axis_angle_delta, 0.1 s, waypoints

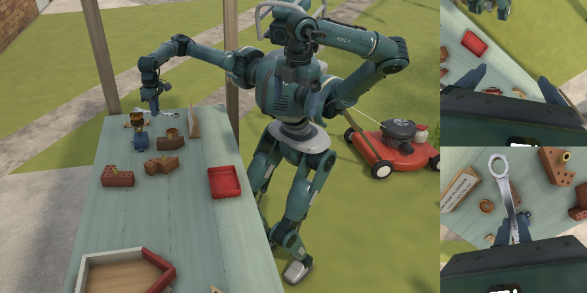R 455 -331 179, 0 0 -100, 84 55 0, 17. L 355 311 434, 0 0 -100, 0 100 0, 110. Base. Camera 1059 878 919, -50 -65 -57, -77 63 -4

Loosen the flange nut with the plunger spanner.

right position: 0.2 -0.2 0.0; rotation: -0.76 -0.53 0.38 0.5; gripper: 0.0
left position: 0.1 0.0 0.0
base: 0.0 0.0 0.0
